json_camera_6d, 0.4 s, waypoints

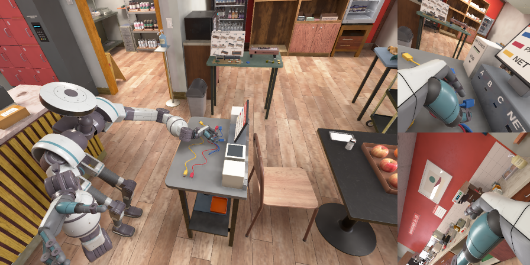R -314 268 535, 94 15 -30, -33 59 -74, 119, tips 21 -14 152, 30 130 154, 6 130 155. L 130 40 1450, 83 51 22, -20 64 -74, 17, tips 21 -32 153, 23 -84 154, 9 -54 92. Base. Camera 1023, -6 -76 -65
{"right": {"position": [-0.314, 0.268, 0.535], "rotation": [-0.063, -0.797, -0.601, -0.328, 0.585, -0.742], "gripper": 0.119, "thumb": [0.021, -0.014, 0.152], "index": [0.030, 0.130, 0.154], "middle": [0.006, 0.130, 0.155]}, "left": {"position": [0.130, 0.040, 1.450], "rotation": [0.522, -0.570, -0.634, -0.199, 0.641, -0.741], "gripper": 0.017, "thumb": [0.021, -0.032, 0.153], "index": [0.023, -0.084, 0.154], "middle": [0.009, -0.054, 0.092]}, "base": [0.000, 0.000, 0.000]}

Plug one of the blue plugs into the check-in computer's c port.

{"right": {"position": [-0.324, 0.189, 0.469], "rotation": [-0.073, -0.796, -0.601, -0.327, 0.588, -0.740], "gripper": 0.119, "thumb": [0.021, -0.014, 0.152], "index": [0.030, 0.130, 0.154], "middle": [0.006, 0.130, 0.155]}, "left": {"position": [0.120, 0.044, 1.450], "rotation": [0.496, -0.565, -0.660, -0.232, 0.646, -0.727], "gripper": 0.016, "thumb": [0.021, -0.033, 0.153], "index": [0.023, -0.084, 0.154], "middle": [0.009, -0.054, 0.093]}, "base": [0.000, 0.000, 0.000]}
